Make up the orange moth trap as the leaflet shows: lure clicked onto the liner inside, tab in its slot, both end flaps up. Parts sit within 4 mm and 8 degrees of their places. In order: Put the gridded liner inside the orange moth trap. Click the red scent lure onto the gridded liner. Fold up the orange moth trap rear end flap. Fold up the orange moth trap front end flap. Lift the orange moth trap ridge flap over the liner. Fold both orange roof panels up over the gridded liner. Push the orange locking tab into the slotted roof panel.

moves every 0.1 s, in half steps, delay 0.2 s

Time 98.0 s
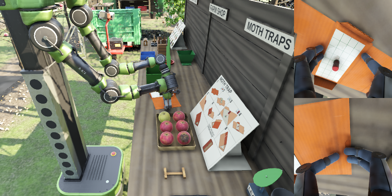C533 R530685511499600506517506402013t500483629i512510629m488515630e451626465 L534681554501600502557501418095t500556645i512444646m488443646e438636562

R501488496474500495500i500504501
R501484496481500496500i500505502
R501482493i500505502
R504486481501500501500i500503501
R505490472509500502500
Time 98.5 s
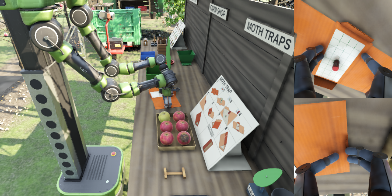C533 R530682509501600492517492402016t500483629i512515631m488516631e451626467 L534681554501600502557501418095t500556645i512444646m488443646e438636562

R505496474510500501500
R502498483507500501500
hold
hold
hold
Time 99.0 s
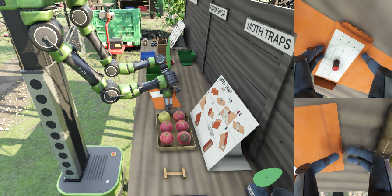C533 R530681505500600497517497401017t500483629i512516631m488516631e451627465 L534681554501600502557501418095t500556645i512444646m488443646e438636562

R483500506t500496500i500504500m500504500 L490532499
R465500511503500500500t500488500i500512500m500513500 L489534498
R451504515504500501500t500487500i500513499m500513499 L487536499
R451508515504500501500m500510500 L487538499
R462514514504500501500
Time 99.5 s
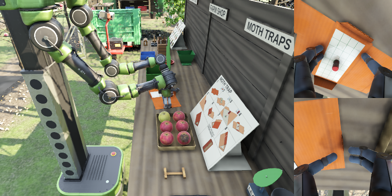C533 R525681507500600498517498401038t500471630i512527631m488527631e447629464 L534681554501600502557501418095t500556645i512444646m488443646e438636562

R474520514i500502500m500502500
R485524510507500501500
R493520510511500502500
R498514511
R498508514507500501500
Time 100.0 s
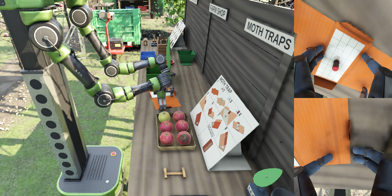C533 R520684509500600502517502401044t500469629i512530630m488530631e442632463 L534681554501600502557501418095t500556645i512444646m488443646e438636562

R497504521
R497502524
R497502521496500499500
R498500514492500500500m500497500
R498500511487500499500i500495499
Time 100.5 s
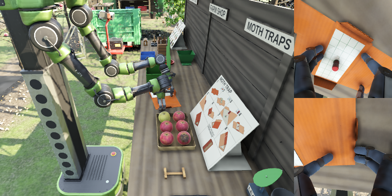C533 R520685512499600505517505402048t500469629i512534631m488534631e442632464 L534681553501600502557501418095t500555645i512443646m488443646e438636562

R499498510487500499500i500493499m500493499
R499498510483500498500t500501499i500495499m500495499
R498496511479500497500t500504499i500494499m500494499
R498496514472500495500t500506498i500492498m500492498
R498494514467500494500t500505499
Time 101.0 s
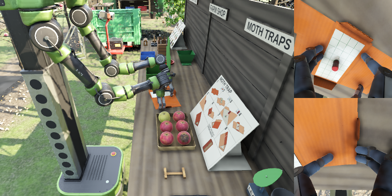C533 R520684513501600494516494402048t500471628i512536632m488536632e443631467 L534681553501600502557501418095t500555645i512443646m488442646e438636562

R498492517467500494500
R499490516474500495500t500500501i500492498m500492498
R500484503t500498501i500493498m500493498
R502484486500500500500t500494502
R505496472514500502500i500493498m500493498
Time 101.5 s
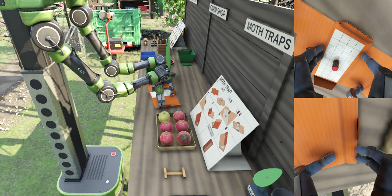C533 R519683513504597475516475404044t500475628i512535632m488535632e444629471 L534681553501600502556501417095t500555645i512443646m488442646e438636562

R507512463526500505500i500498499m500498499
R507518471533500506500i500501500m500501500
R504516484533500506500i500501500m500501500
R501510496524500503500
hold
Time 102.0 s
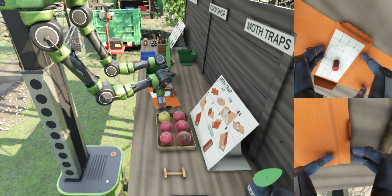C533 R520684509501600491517491402043t500469629i512530630m488530630e442631466 L534681554501600502557501417095t500556645i512444646m488443646e438636562

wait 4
Rt500499500
R501504501
hold
Rt500499501
hold
hold
R501506501509500502500
R500508503516500504500
